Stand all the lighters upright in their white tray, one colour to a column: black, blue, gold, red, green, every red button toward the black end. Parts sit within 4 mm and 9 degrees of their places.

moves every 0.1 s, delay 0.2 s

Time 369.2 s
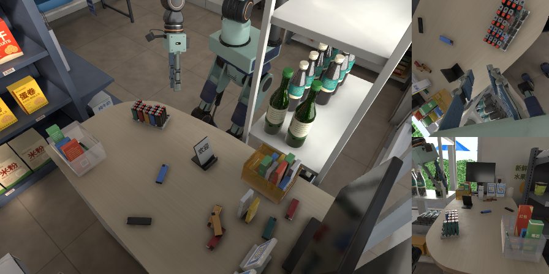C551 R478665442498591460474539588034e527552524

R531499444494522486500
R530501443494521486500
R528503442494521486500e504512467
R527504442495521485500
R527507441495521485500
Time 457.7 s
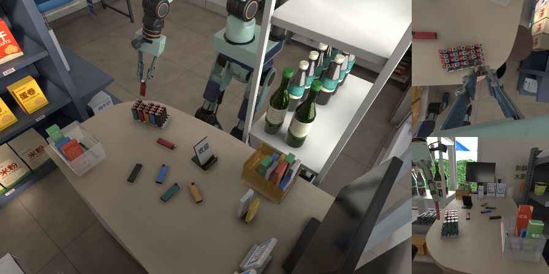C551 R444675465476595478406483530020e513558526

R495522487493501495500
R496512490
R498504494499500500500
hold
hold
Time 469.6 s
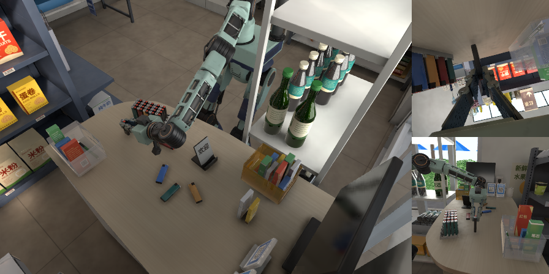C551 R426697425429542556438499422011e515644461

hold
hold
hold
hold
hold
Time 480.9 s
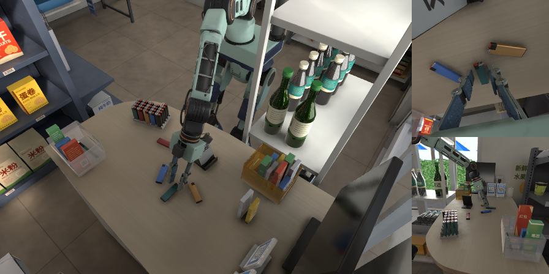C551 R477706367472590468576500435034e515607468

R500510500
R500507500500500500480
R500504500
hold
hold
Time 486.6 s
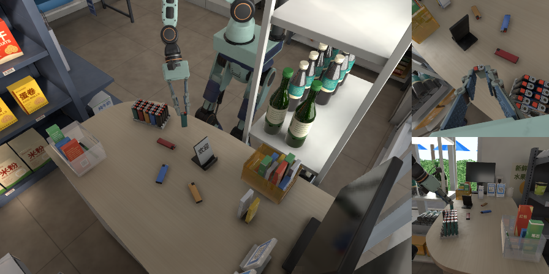C551 R480691446511576436402497479022e481576555

R464498547494520499500
R457499540493520499500
R450499526493519500500
R444500513493518500500
R444503500494515500500
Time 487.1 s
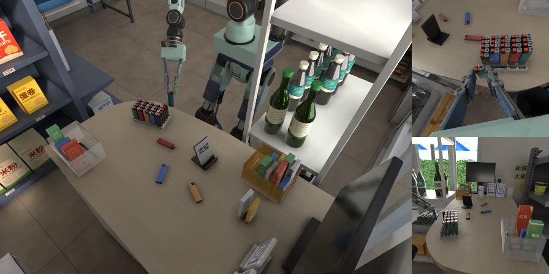C551 R462690472486568428401497516022e484588589

R451506492495512500500e481531504
R472507491e484525500
R490507493e489516499
R499504496e495508499
Re498502499
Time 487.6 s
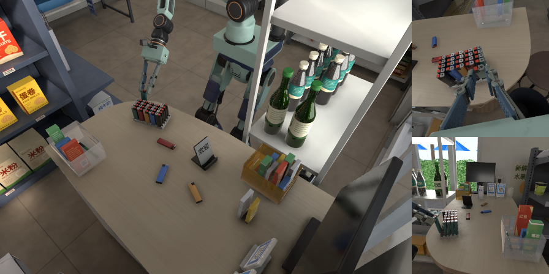C551 R439693471472562427407500536022e477601592

R501500500500500500500
hold
R500501500
R500501500500501500500
R500502500
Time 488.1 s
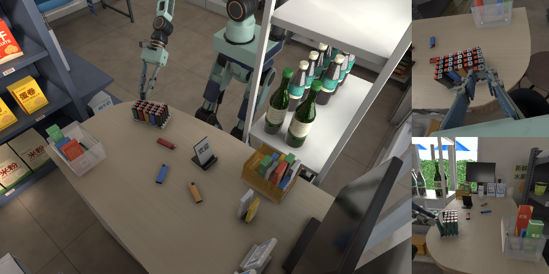C551 R439693470471562427407500536022e476602592

R501503501
R501504501
R500505499503500499500
R499504497506500497500
R499503496508500497500
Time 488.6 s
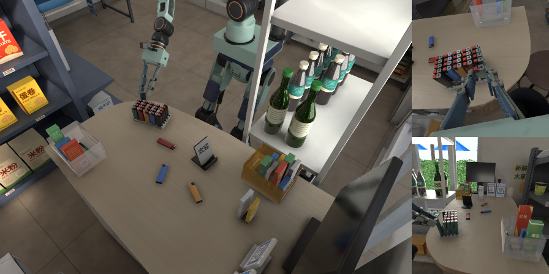C551 R439695471471562427407500537022e475602591

R498503496508501497500
R498503496508501497500
R498502495507500498500
R498501495506500498500
R498500495505500499500
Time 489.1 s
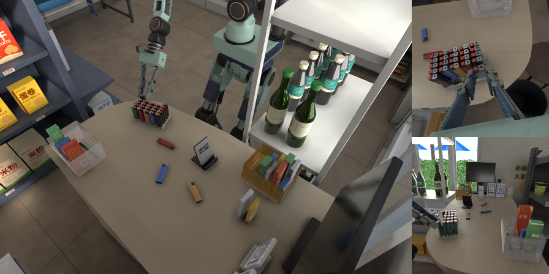C551 R438697468474573436407500537022e477585572

R499499496
R499499498501500500500
hold
hold
R500500500499500500510
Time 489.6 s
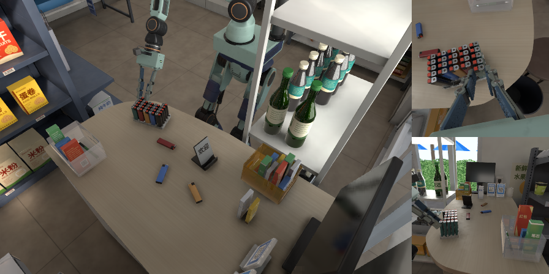C551 R437696467476577441407499537022e479579563

R500500500499500500506
R500500500500500500500
hold
R500500500
R501496503
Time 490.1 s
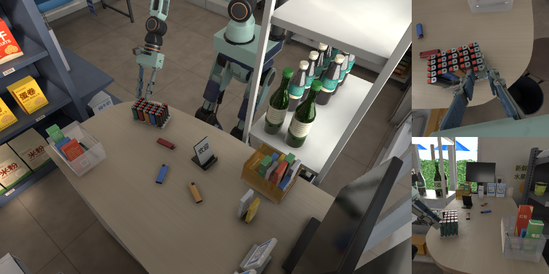C551 R437696466476576440407499537028e479580563

R502489507500500500505
R506480507504497503500
R509471505510492508500
R510472498514489510500
R509480490514488511500
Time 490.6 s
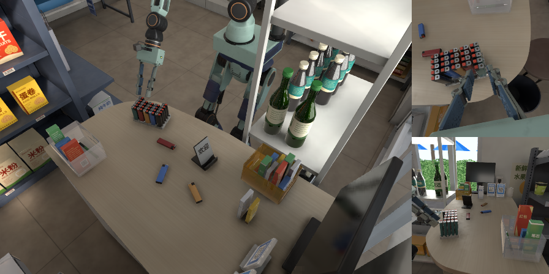C551 R439690469475578443406495534034e491568557

R508487485514488510500
R510492482513489509500e532489456
R511493479512490508500e527494463
R512496479512490507500e524498466
R514496473513489507500e522500466
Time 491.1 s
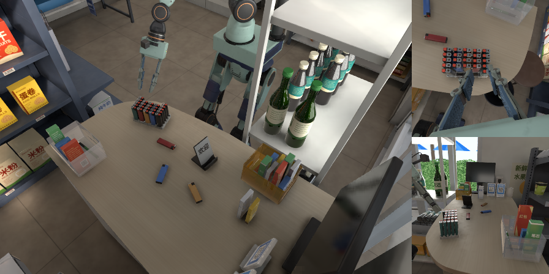C551 R444681462471586458405472509034e510558531

R518497467515487507500e521503464
R523498459518484508500e520507459
R528500451521482509500
R530503444523479508500
R532508442525477507500
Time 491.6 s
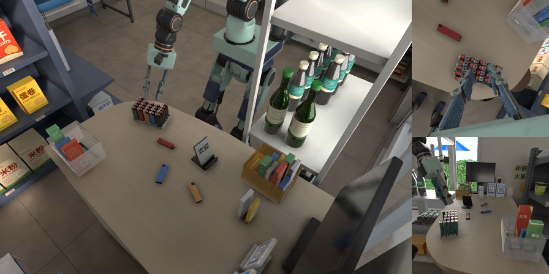C551 R454679444468591475411462475034e521561510

R529518447527476505500
R526532452528474503500
R520545463527475500500
R513553477523479499500
R508548487517484498500
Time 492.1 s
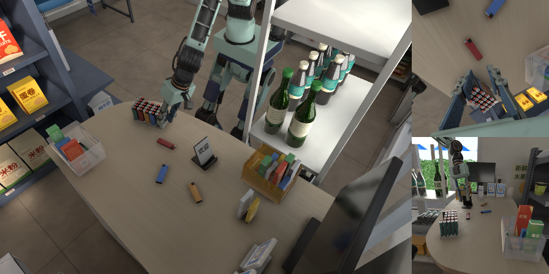C551 R468689415463593507437481424034e521585479

R503529494507492499500
R500512499
hold
R500501500
hold
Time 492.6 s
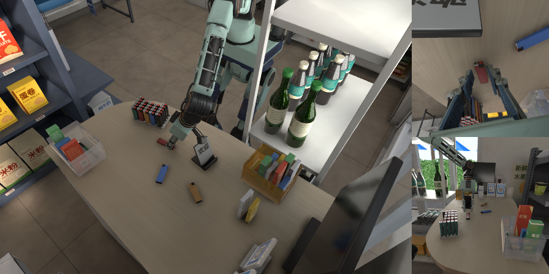C551 R471706410462590520453499412034e520600469

hold
R500505500500502500500
R500510499500503500500
R499510499
R500507500500501500480
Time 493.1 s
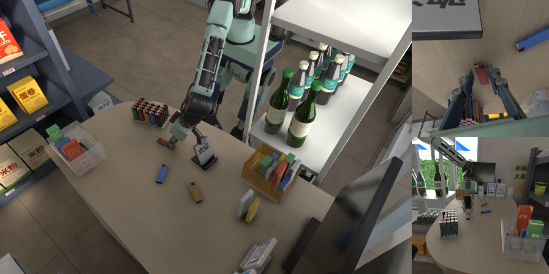C551 R471708410463591520450499413034e520602468

R500503500
hold
hold
hold
hold
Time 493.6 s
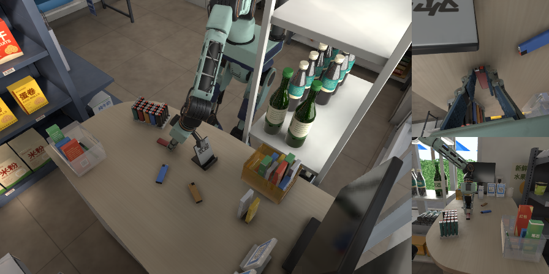C551 R471710410463591521450499414023e520603468

R500500500
R500492500
R499482500499500497500
R497470499493500484500
R495464498486500470500
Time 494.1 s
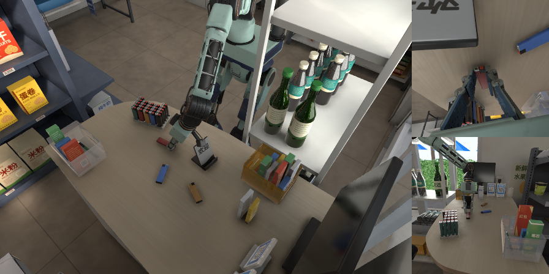C551 R471706410464591520450499413022e519601469

R493470498481499463500
R494482496479499461500
R494492495479500461500
R493497495479500461500
R494499495478500461500
